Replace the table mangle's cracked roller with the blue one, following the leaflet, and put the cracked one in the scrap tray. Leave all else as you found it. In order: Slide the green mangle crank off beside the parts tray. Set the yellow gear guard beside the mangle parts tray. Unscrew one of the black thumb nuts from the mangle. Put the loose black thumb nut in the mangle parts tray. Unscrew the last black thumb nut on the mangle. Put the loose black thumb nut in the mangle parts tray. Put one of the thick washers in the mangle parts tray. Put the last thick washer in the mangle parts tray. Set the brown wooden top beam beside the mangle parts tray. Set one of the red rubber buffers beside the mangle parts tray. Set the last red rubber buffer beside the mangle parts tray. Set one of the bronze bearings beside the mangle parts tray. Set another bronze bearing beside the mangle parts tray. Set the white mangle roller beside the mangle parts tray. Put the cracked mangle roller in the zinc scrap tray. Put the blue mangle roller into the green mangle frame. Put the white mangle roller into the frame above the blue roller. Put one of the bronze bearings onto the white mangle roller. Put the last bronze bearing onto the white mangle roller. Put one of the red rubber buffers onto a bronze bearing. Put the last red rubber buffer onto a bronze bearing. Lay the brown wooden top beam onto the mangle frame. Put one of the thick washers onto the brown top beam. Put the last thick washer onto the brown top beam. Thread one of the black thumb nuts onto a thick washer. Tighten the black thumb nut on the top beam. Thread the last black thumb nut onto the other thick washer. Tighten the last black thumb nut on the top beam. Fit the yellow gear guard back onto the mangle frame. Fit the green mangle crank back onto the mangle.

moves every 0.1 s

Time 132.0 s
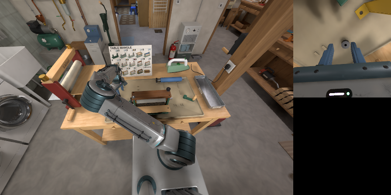C554 R447663384500600500442500419039e457569303

R530476494499548500505e501488487
R531477494499548500500e501490488
R532477494500548500500e501491489
R532478493499548500497e501493489
R532479493499548500500e501494491
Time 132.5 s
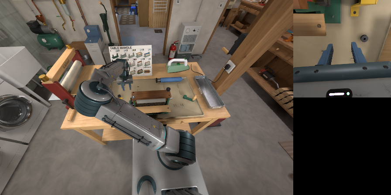C554 R463650381499600500400499492041e458564297

R533479494499548500500e500496493
R533479494499548499500e500497494
R534480493499547499500e499499495
R534481493499547500500e499500497
R534482493499548500500e498502499
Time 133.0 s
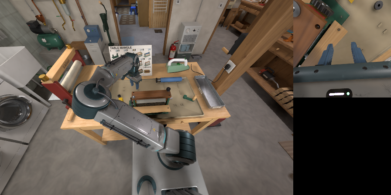C554 R480640377500600500430500571041e458563294

R535483493499548500500e498503501
R535484493500548500500e498504503
R536486493500548500500e499506506
R537487493499548500500e499507509
R538488493499548500500e500508513
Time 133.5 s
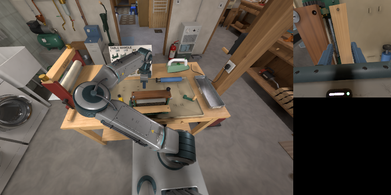C554 R498631373499600500509500600041e457565296

R538490493499547499500e500509515
R538492492499547499500e501510517
R538493492499548500500e502511520
R538494492500548500500e504512523
R539495493500548500500e505512525
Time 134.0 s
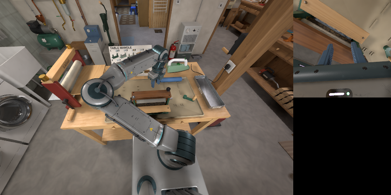C554 R518627369500600500582500557041e458570305

R539496493499548500500e507513527
R539497493499548500500e510513529
R536499493499544500500e511512528
R532499493500539500500e510511525
R522500495500527500500
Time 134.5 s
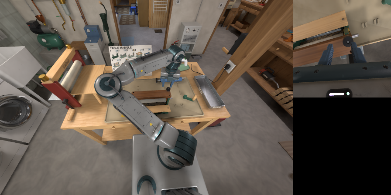C554 R537625365499600500598501479041e463576319

R511500498500513499500
hold
hold
hold
R499511500500501500500
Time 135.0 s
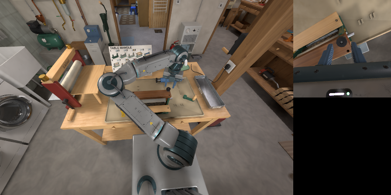C554 R540625365500600500595500468041e464577322

R498522500499503501500
R499523500
R500517500500501500500
R500509500
R500503500
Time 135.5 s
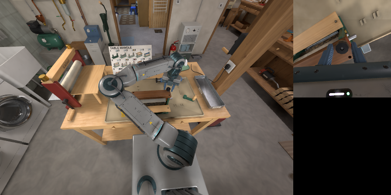C554 R539634365500600500594500465041e463581323

hold
R500500500500500500460
R500500500500500500460
R500500500500500500460
hold
hold
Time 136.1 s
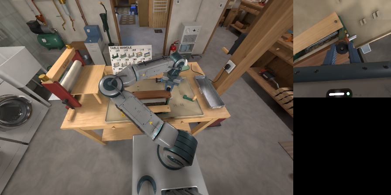C554 R539634365500600500594500465026e463581323

R500500500500497500500
R500500500500492500500
R500500500500483500500e501495498
R500500500500474500500
R500500500500461500500e503484494
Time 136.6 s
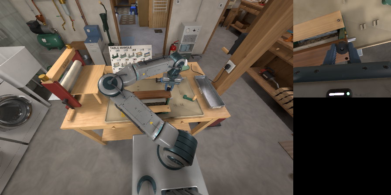C554 R539634365500600500600500494026e463579322

R500500500501449500500
R500500500501443500500e506474489
R499500500501442500500
R499500500500442500500e510473489
R499500500500442500500
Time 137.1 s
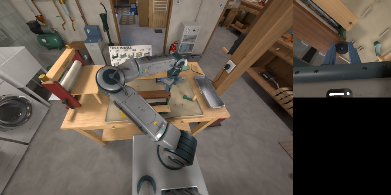C554 R539634365500600500557500582026e467565316

R499500500501442500500e514471488
R499500499501442500500
R499500499501442500500e518471487
R499500499501442501500
R499499499501442501500e522470487
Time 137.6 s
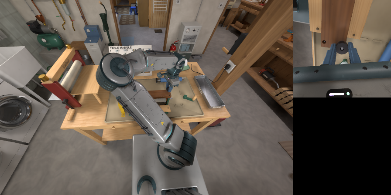C554 R540634365500600500458500591026e476550310

R499499499501442500500
R499499499501442500500
R499499498501442501500e530472487
R499499498500442501500
R499499498500443501500
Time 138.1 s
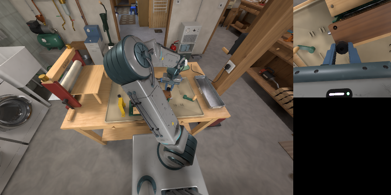C554 R540634365501600500400501508026e489536304

R500499498500443501500e534477489
R500499498500442501500
R500499498501442501500e533483491
R500499498501442501500
R500499498500442500500
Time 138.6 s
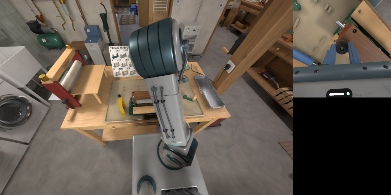C554 R539634365500600500443500418026e506527300

R501499498500442500500e526490494
R501499498500442500500
R501499498501442500500
R501499499501442500500e518494496
R501499499501446500500
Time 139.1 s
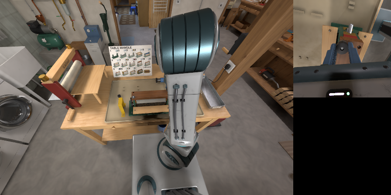C554 R539634365500600499542499409026e517523298

R501499499501466500500
R501499499501487500500
hold
hold
hold
R501499499501504500514
